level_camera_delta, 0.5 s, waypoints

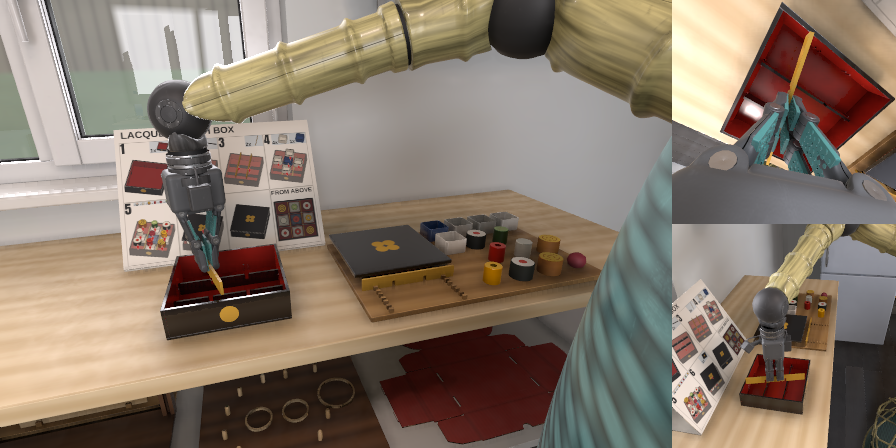R -224 270 563, 0 100 0, 86 0 52, 3. Base. Camera 356, -1 36 93, 100 3 0

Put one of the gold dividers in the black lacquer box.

R501522500500524500497 B500500500
